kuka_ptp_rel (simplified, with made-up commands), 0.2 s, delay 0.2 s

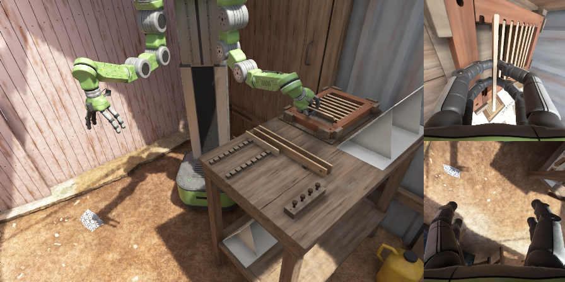R joints 15 5 72 39 113 156 17, 542 -321 140, 0 0 -100, 15 99 0, 126, tips 18 -74 147, 18 74 147, -18 74 147, -18 -74 147. L joints 37 -18 73 50 87 131 38, 289 576 94, -47 52 -71, -51 50 70, 0, tips 18 8 145, 18 -8 145, -18 -8 146, -18 9 145. Torso joints 696. Base. Camera 1407 313 722, -79 -16 -59, -14 99 -7

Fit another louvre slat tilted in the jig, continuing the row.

R: PTP_REL {A1 -0.02, A2 -0.03, A3 0.05, A4 -0.01, A5 -0.03, A6 0.03, A7 -0.01}
L: PTP_REL {A1 0.12, A2 0.03, A3 -0.18, A4 0.06, A5 0.09, A6 -0.16, A7 0.20}
L: GRIP(0.0)
